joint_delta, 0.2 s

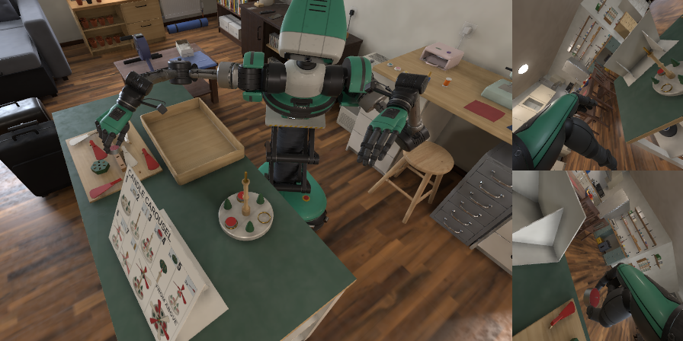R joints 124 102 -88 101 60 -66 10, 481 -636 216, 13 -39 -91, 94 -24 24, 20, tips 15 22 124, 15 70 125, 6 45 62, -10 42 56, -22 42 51. L joints 78 38 -20 114 63 -90 1, 556 148 309, 42 -6 -90, -65 67 -35, 96, tips 15 12 123, 21 -106 124, 4 -106 125, -13 -107 122, -28 -104 102. Torso joints 154. Base. Camera 1109 -154 834, -67 -2 -74, -5 100 2

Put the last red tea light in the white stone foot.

R501454531523522469520485t501511498i501489497m500500500r500499500l500500500 Li500500500m500500500
